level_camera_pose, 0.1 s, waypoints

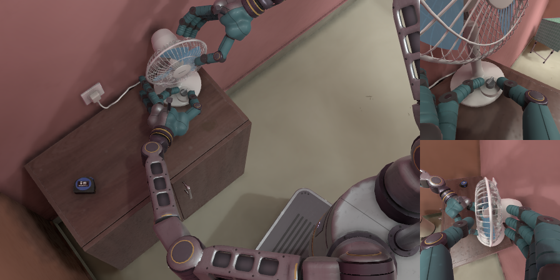R -83 1540 910, -78 57 -26, -36 -7 93, 87, tips 0 -59 232, 37 56 235, 0 56 235, -37 56 235. L -143 1784 839, 25 43 87, 96 -1 -27, 33, tips 0 33 231, 37 -163 208, 0 -28 234, -37 -162 209. Camera 1840, -2 94 34, 100 2 0
R479885478422557474464493593087t500500500i500500500m500500500r500500500 L464946460525543587596499473033t500500500i500500500m500500500r500500500

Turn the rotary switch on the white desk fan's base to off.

R479885478422557474464493593080t500504500i500497500m500497500r500497500 L464946460525541588596499473038t500501501i500498499m500496501r500498497
